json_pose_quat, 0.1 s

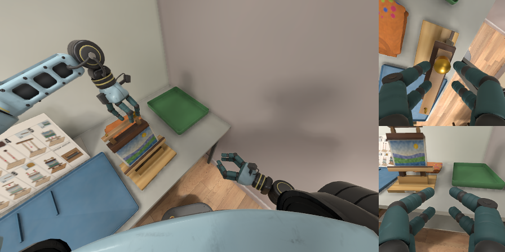R 297 -184 166, 71 67 -21, 68 -73 0, 22, tips 19 -19 131, 19 19 131, -19 19 131, -19 -19 131. L 484 166 322, -15 -15 -98, -50 -84 21, 34, tips 19 25 131, 19 -25 131, -19 -25 131, -19 25 131. Base. Camera 124 -12 696, 58 -10 -81, -17 -99 0
{"right": {"position": [0.297, -0.184, 0.166], "rotation": [0.231, -0.725, -0.285, -0.583], "gripper": 0.022, "thumb": [0.019, -0.019, 0.131], "index": [0.019, 0.019, 0.131], "middle": [-0.019, 0.019, 0.131], "ring": [-0.019, -0.019, 0.131]}, "left": {"position": [0.484, 0.166, 0.322], "rotation": [0.094, 0.958, -0.267, -0.054], "gripper": 0.034, "thumb": [0.019, 0.025, 0.131], "index": [0.019, -0.025, 0.131], "middle": [-0.019, -0.025, 0.131], "ring": [-0.019, 0.025, 0.131]}, "base": [0.000, 0.000, 0.000]}

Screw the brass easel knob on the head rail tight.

{"right": {"index": [0.019, 0.019, 0.132]}, "left": {"position": [0.481, 0.155, 0.325], "rotation": [0.077, 0.993, 0.032, -0.079], "index": [0.019, -0.026, 0.131], "middle": [-0.019, -0.026, 0.131]}}
